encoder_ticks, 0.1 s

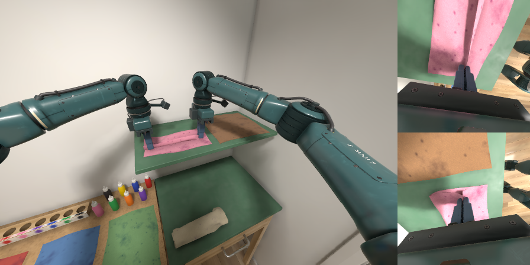R joints 97 20 -82 61 93 -101 -58, 575 -123 1178, -1 5 -100, -98 -17 0, 2. L joints 101 18 -88 71 100 -96 -27, 540 72 1178, 0 -5 -100, -99 -17 1, 2. Torso joints 507. Base. Head -12 30. Camera 118 -19 1460, 85 -18 -50, -21 -98 0
3152,2271,1116,2742,3110,901,1393,2,3197,2258,1043,2851,3186,959,1737,2,507,0,0,2048,1912,2390

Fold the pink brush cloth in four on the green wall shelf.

3156,2277,1104,2754,3120,908,1398,12,3195,2261,1042,2861,3186,962,1743,17,508,0,0,2048,1912,2391
